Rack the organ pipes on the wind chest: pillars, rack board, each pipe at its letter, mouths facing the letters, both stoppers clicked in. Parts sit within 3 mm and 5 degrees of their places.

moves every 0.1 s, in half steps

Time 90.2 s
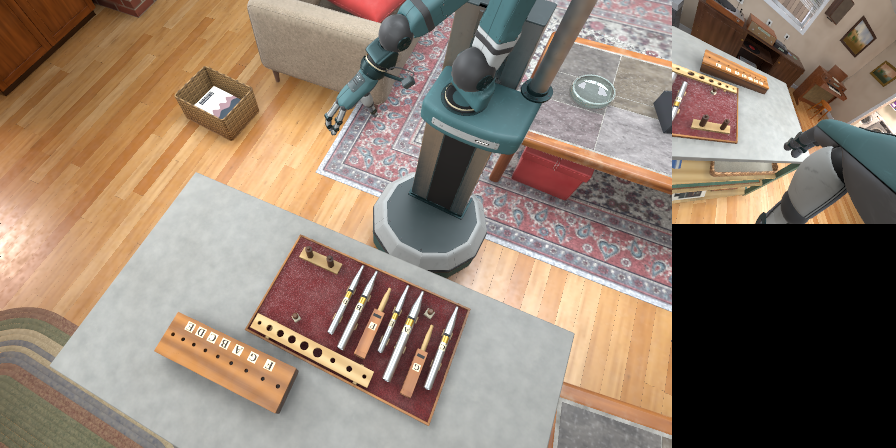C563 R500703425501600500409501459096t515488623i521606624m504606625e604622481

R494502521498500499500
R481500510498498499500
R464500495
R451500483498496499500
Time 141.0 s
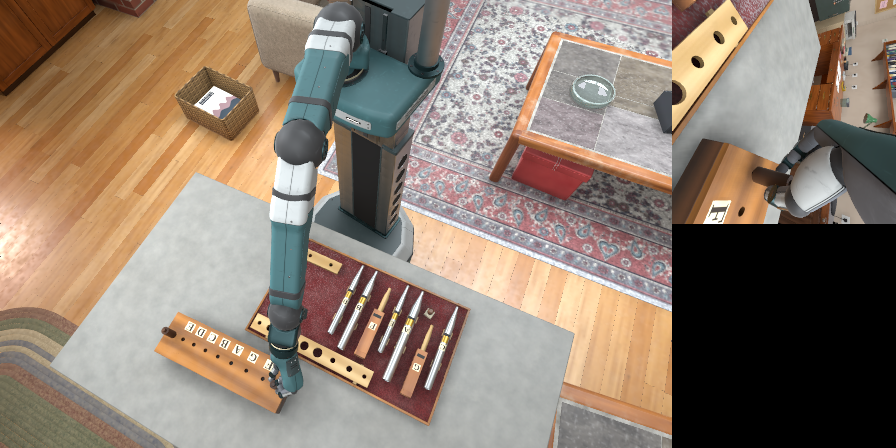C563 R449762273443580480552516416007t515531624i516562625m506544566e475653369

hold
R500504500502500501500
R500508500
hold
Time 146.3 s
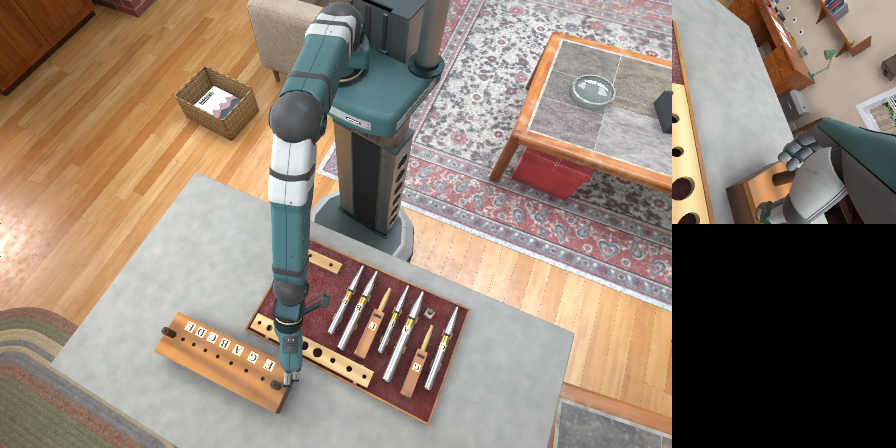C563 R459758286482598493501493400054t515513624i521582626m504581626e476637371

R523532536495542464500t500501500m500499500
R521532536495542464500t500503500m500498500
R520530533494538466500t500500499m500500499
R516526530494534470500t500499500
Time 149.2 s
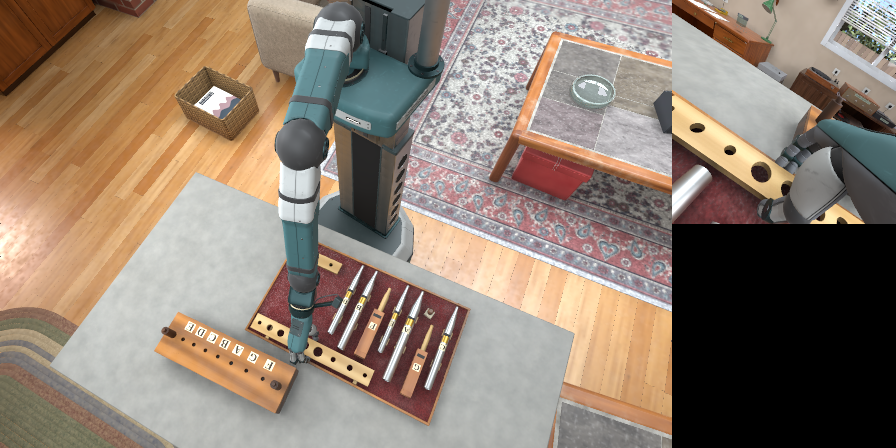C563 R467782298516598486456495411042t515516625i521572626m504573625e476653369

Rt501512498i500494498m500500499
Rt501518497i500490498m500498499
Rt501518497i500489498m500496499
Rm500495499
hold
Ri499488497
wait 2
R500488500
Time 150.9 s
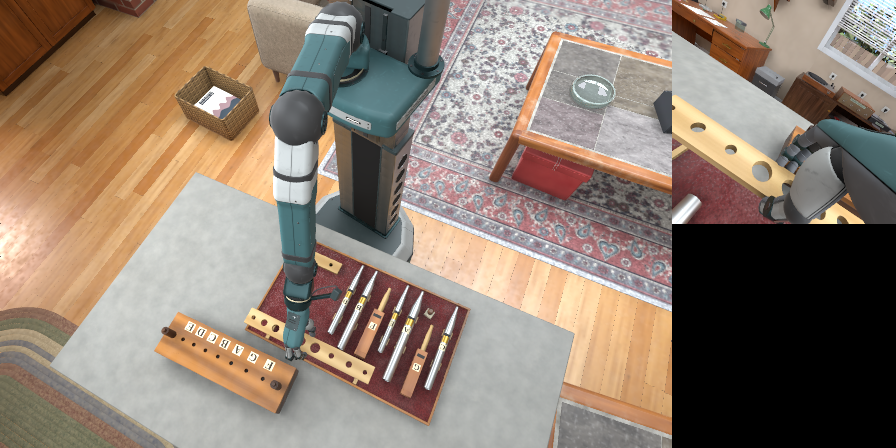C563 R467765297516598486456494411039t515518624i521572625m504573625e476637371

hold
R500498500
hold
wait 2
R500480500
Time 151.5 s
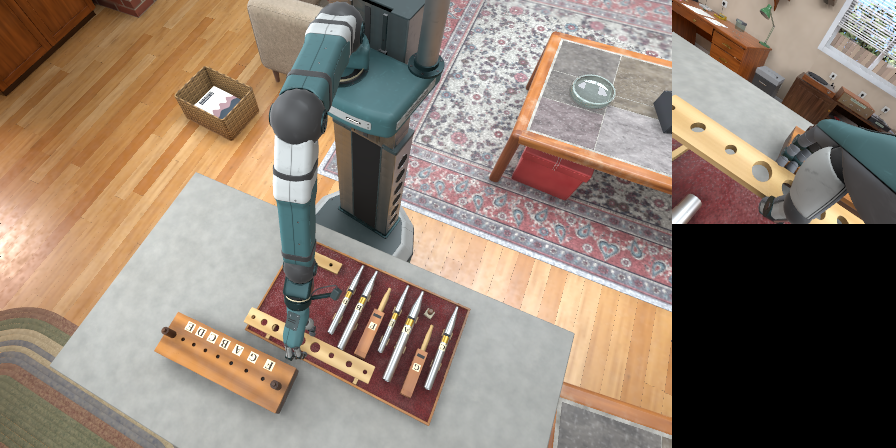C563 R467765298516598486456495411039t515518624i521572625m504573625e476636371

R500458500
R500436500
R500420500
R500406500
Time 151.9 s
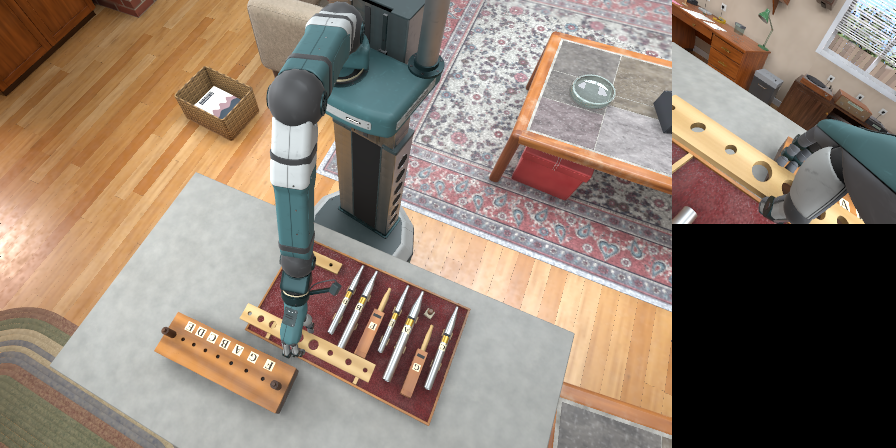C563 R467752297516598486456494411039t515518624i521572625m504573625e477626374

R500396500
R500394500t503517497i500489498
R500392500
R500394500
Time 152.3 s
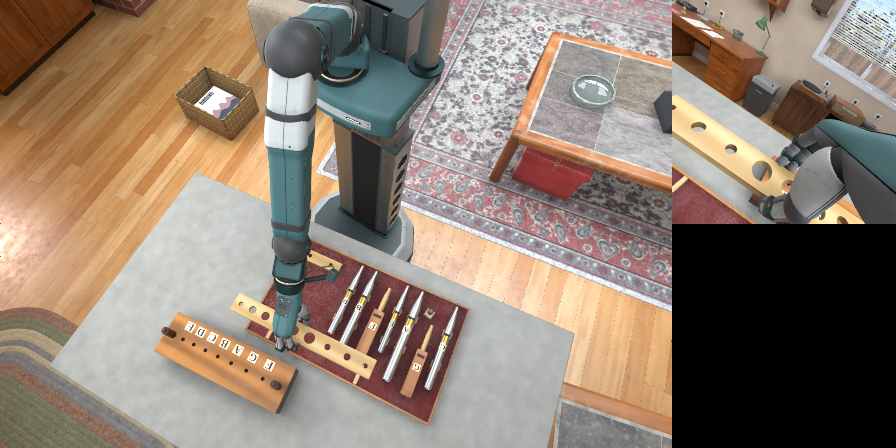C563 R467730297516598486456494411039t516519624i521572625m504573625e478609382

R500394500
R502394501
R500394500
R500406500
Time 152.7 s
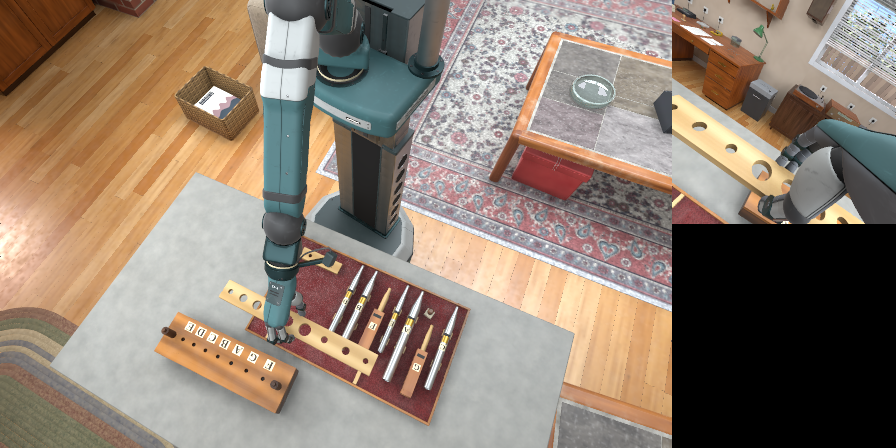C563 R467707297516598486456494411039t516519624i521572626m504573625e481596393

R500420500
R501438498
R500456500t500517497
R500478500
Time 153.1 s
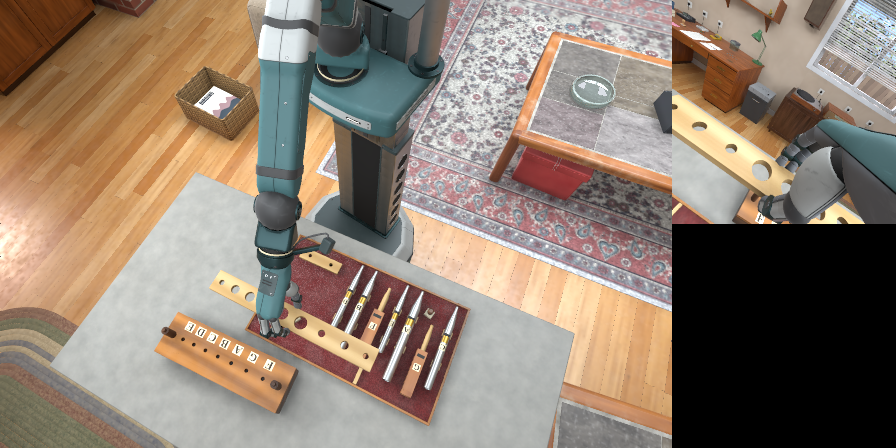C563 R467694297516598486456494411039t516519624i521572626m504573625e482590400

hold
hold
hold
R500504500
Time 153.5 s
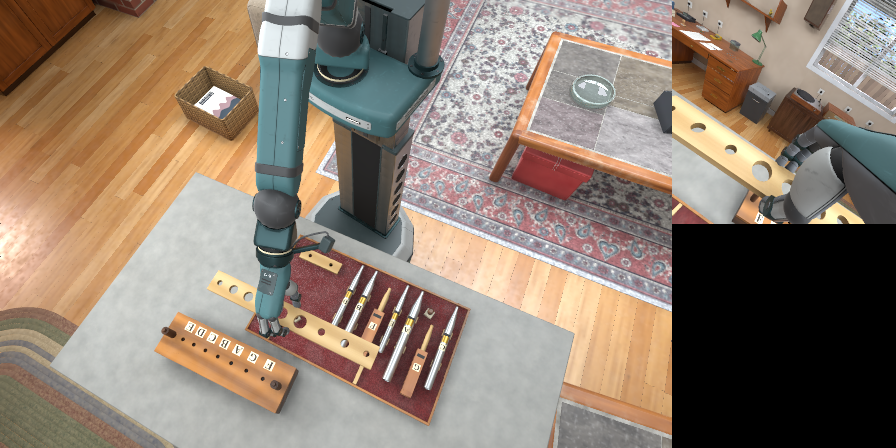C563 R467693297516598486456495411039t515519624i521572626m504573625e482589400

R500514500e500514500
R500526500e501528503
R500536500e501538503
R500542500e500542500
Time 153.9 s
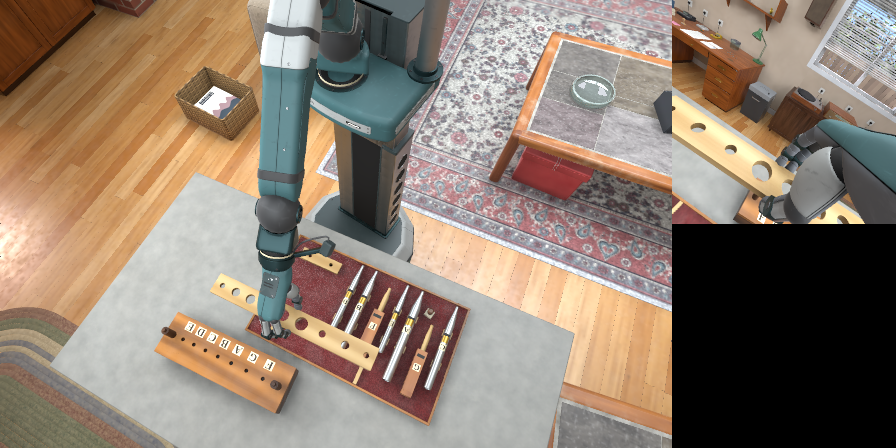C563 R467698297516598486456495411039t515519624i521572626m504573625e482594400

R500552500e500546496
R500548500e499544497
R500542500e500542500
R499540502e499542502
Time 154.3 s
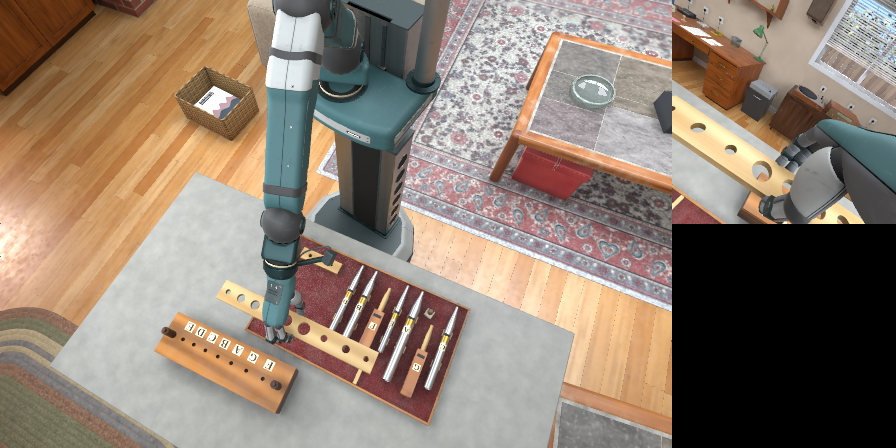C563 R467709297516598486456495411039t515519624i521572626m504573625e482604399

R499544502e500544500
R500542500e500542500
R500542500e500542500
R500542500e500542500
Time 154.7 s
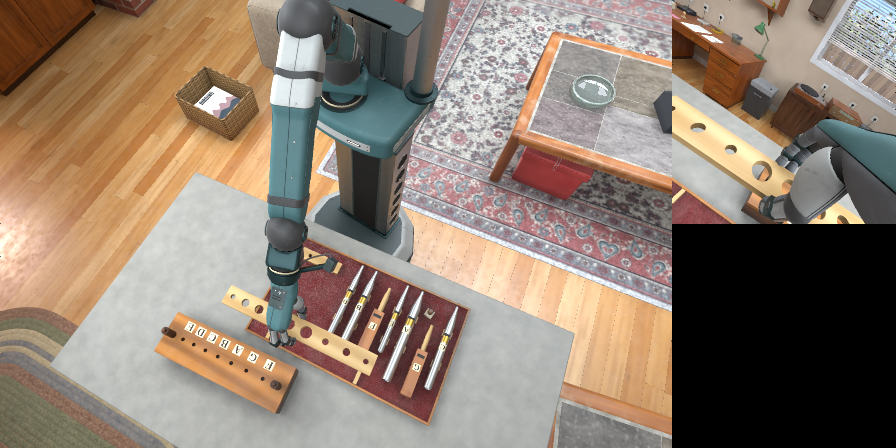C563 R467718297516598486456495411039t515519624i521572626m504573625e482613399

R499540502e500542500
R500540500e500540500
R500538500e500540500
R500538500e499540502
